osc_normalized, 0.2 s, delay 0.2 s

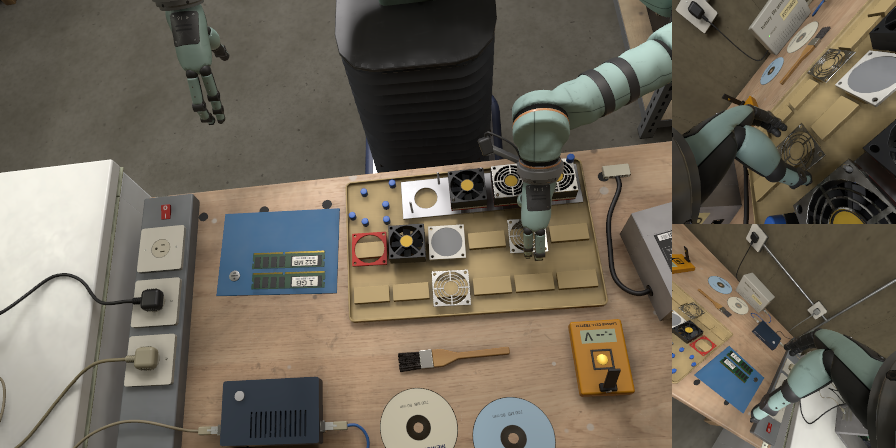R 446 -233 1245, 0 0 -100, 100 0 0, 81, tips 13 -10 103, 18 89 104, 3 90 105. L 543 182 911, 1 0 -100, -100 -3 -1, 64, tips 13 -1 104, 18 -77 105, 3 -78 105. Camera 932 75 1900, -38 -20 -90, -3 98 -20

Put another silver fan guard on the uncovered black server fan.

[0.000, 0.000, 0.000, 0.000, 0.000, 0.000, -1.00, 0.000, 0.000, 0.000, 0.000, 0.000, 0.000, 0.000, 0.000, 0.000, 0.002, 0.000, -0.007, 0.000, 0.000, 0.000, -0.60, 0.000, 0.000, 0.000, 0.000, 0.000, 0.000, 0.000, 0.000, 0.000]
